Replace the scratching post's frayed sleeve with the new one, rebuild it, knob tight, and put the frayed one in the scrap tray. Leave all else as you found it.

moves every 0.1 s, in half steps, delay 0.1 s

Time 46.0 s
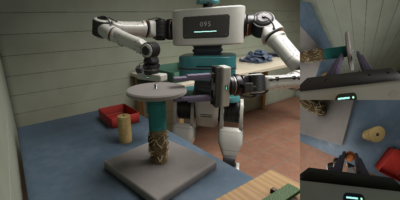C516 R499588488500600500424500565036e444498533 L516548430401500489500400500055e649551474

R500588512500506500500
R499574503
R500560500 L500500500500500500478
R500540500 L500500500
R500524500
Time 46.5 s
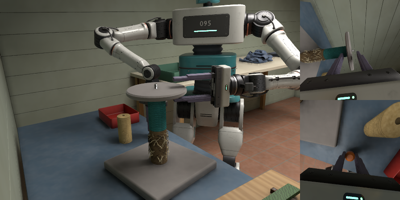C516 R499613493500600501429500570036e446509531 L516548430401500489500400500055e649551474

R500510500
hold
hold
R500500500500500500518 L500500500500500500474
hold
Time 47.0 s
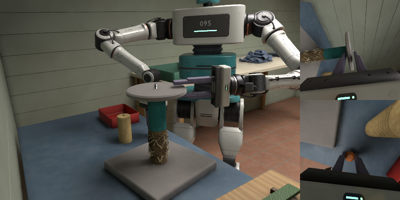C516 R499616493500600500429500570036e446511530 L516548430401500489500400500033e649551474

hold
hold
hold
hold
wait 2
L500482500
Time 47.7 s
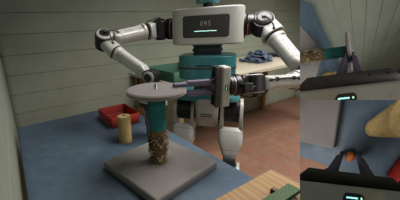C516 R499616493500600500429500570054e446511530 L516548430401500489500400500016e649551474

R500496500 L500462500
R500478500 L500446500e512460474
R499456498 L503446501e514460477
R500432493498498501500 L515456502499500503500e521472489
R499414484496494505540 L535472503
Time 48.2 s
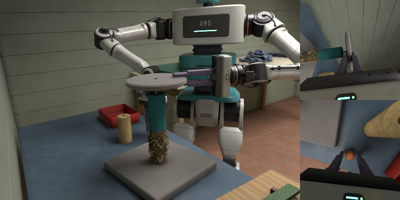C516 R499611493500600500429500570054e445508531 L516538430401501489499400500016e652543469

R499408469491486508540 L562486508
R499410453486480511540e506446491 L584494508
R500414441484474515534 L596496505
R500416429479470516500 L599492498499496503500
R501418423478468514500 L596484479499490503500
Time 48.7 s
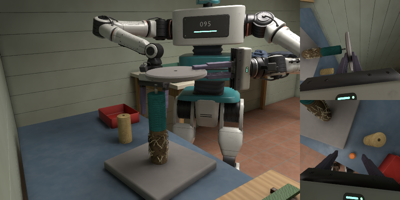C516 R498587482492599489419500559100e446495530 L534535432401501489500400500016e667541476

R501420423475468513500 L588476463499486503500e557472537
R503420420473466513500 L571470447500482500500e543466522
R505420419472464511500 L553470445500480500500e524474511
R505422419472462508500 L533476455499484503500
R505422419471460507500 L518482469499490503500
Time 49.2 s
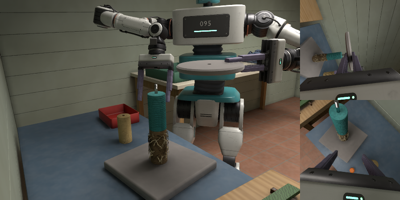C516 R499565461488592462405500530100e448485529 L556529422403501475499400500016e681534484

R506430425472462504500 L506490484
R507440434475466502500
R505456452481474500500
R504472469488484500500 L500500500
R503488486493492500500
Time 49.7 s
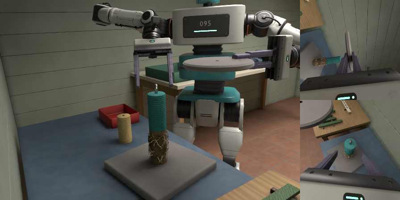C516 R501548443501581441400500499100e446483534 L558526418404500471500400500016e681533484

R502496496497498499500
R500500500
hold
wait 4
R501502502 L498498501
hold
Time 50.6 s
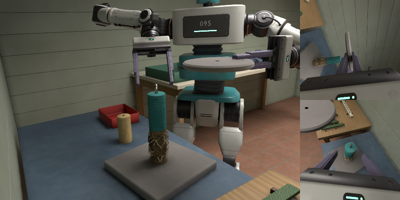C516 R501545440504579438400500494100e446483534 L558527418404500471500400500016e681533484

hold
hold
R501514490
R502530477
R502546463e512514471 L500498500
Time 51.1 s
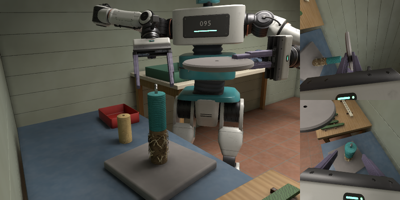C516 R502548439504579438400500494100e446484533 L558526418404500471500400500016e681533484

R501558454
R501558454
R501552461500500500470
R501536471
R503522482
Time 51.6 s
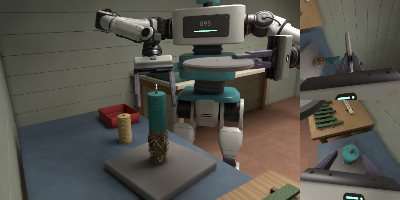C516 R502562427504579439400500494100e451490524 L558526418404500471500400500016e681533484

R502510492
R501504497
hold
R498500501500500500471
hold
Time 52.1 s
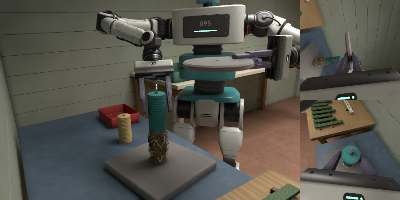C516 R502564426504579439400500494060e452492522 L558526418404500471500400500016e681533484

R501498502
hold
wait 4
R500496500
hold
hold
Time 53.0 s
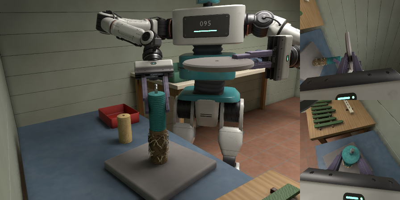C516 R502564426504579439400500494054e452492522 L558526418404500471500400500016e681533484

R500498500
hold
R500496500
R500478500
R500456500
R500434500
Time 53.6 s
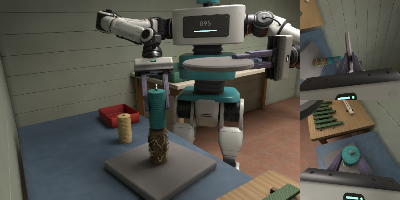C516 R502561425504579439400500494054e452491522 L558526418404500471500400500016e681533484

R501420502
R501414502
R500414500e505458511
R500414500e506458510
R500414500e506464510
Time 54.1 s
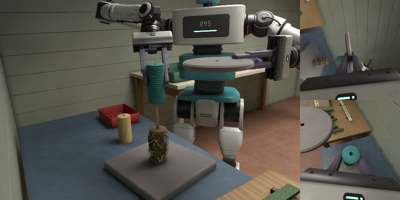C516 R502539426504579439400500494054e452481525 L558526418404500471500400500016e681533484

R498420501e507468507
R494428502
R477448508498504501500
R454470517498508501500
R429490526500514500500
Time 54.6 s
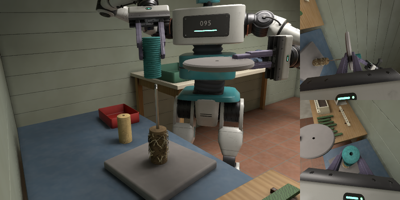C516 R499521427502579438400500496054e453473528 L558526418404500471500400500016e681532484

R412506533500518500500
R410532534500518500500
R415552531500518500500
R426570526500520500500e476526537
R437578524500520500500
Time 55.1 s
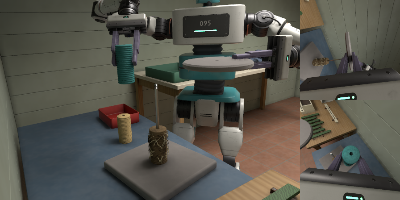C516 R476528435493578438401500512054e444479540 L558526418404500471500400500016e681533484

R443582522500518500500 L500498500
R441584523500518500500
R441584523500518500500
R441584523500518500500
R441584523501518502500
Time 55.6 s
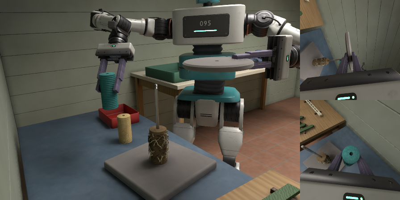C516 R461549440483578440404501528054e439488548 L558526418404500471500400500016e681532484

R441582523501518502500
R441582523500518500500e495526510
R441582523500518500500e495526510
R441582523500518500500e498528501
R443582522500516500500
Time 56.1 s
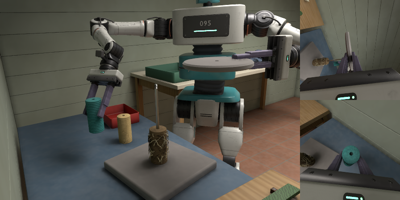C516 R445573446473579444410500544054e437497551 L558526418404500471500400500016e681532484

R451576520500514500500
R461566518500512500500
R478548510500508500500
R492532503
R500516500
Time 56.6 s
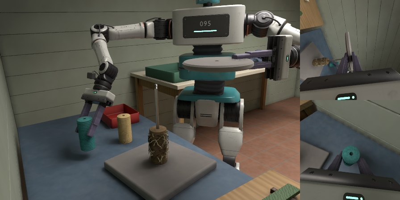C516 R433593451466579448416500555054e437504550 L558526418404500471500400500016e681533484

hold
R501498502
hold
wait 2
R500510500
R500522500
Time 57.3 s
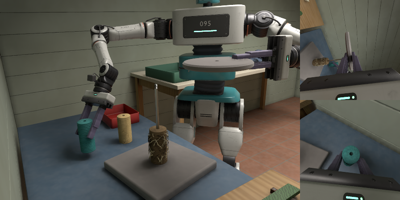C516 R433595451466579448416500555054e437505549 L558526418404500471500400500016e681533484

R501526502
R500524500
R500518500
R500512500500500500520
R500506500
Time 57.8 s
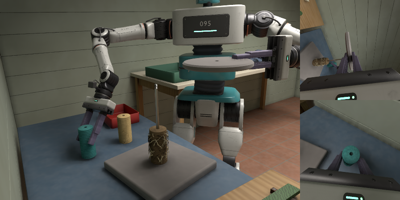C516 R433601451466579448416500555054e438508548 L558526418404500471500400500016e681533484

hold
hold
R501500502
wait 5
R498502501
hold
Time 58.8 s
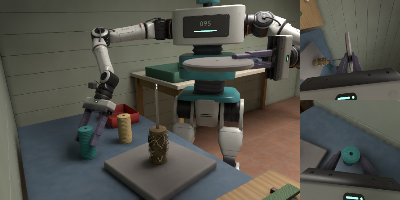C516 R433602451466579448416500555074e438508547 L558526418404500471500400500016e681533484

hold
hold
R508482512
R517464522
R526446533
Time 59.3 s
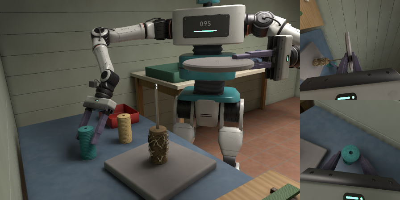C516 R434599453466579448416500555074e438508548 L558526418404500471500400500016e681533484

R533434541500498500526
R548430534500492500500
R563434521500486500500e496474527
R582448502500480500500
R595462485500474500500
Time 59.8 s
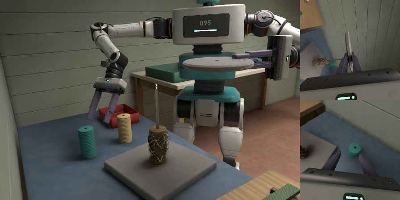C516 R445583461469578446413500550074e435502560 L558526418404500471500400500016e681532484

R600472471500470500500
R602478466500468500500
R601486461502468499500e514484441
R602494459502470499500
R600496455500470500500
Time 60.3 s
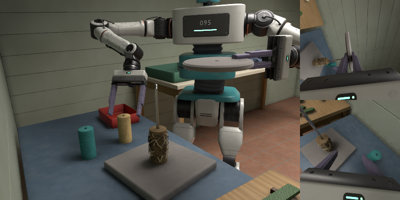C516 R474576452487579440402500522100e437498549 L558526418404500471500400500016e681532484

R597498455500470500500
R588498460499474498500
R577500468499478498500e524492452
R556500476500482500500e520492464
R534498483500488500500
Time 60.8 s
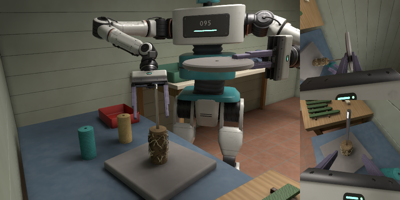C516 R498576442502579439400500497100e444497532 L558526418404500471500400500016e681532484

R516498492
hold
hold
hold
hold
R501514490
